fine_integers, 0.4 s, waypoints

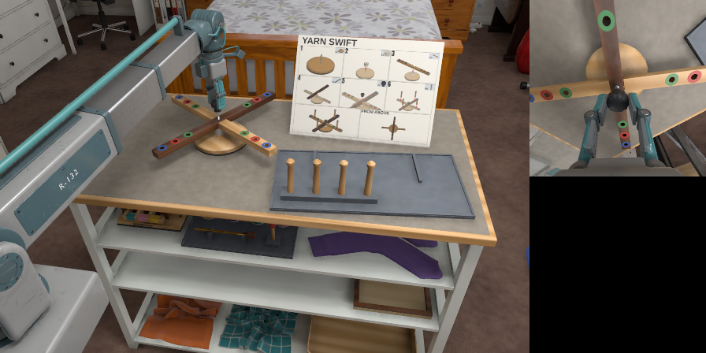R 816 -158 141, 0 0 -100, -65 -76 0, 34. Base. Camera -293 -534 778, 76 17 -62, 18 -98 -4
81558,-15777,14082,29458,-10884,-14,3428,0,0,0

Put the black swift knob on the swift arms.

81555,-15684,13490,29496,-10839,-13,0,1,0,0
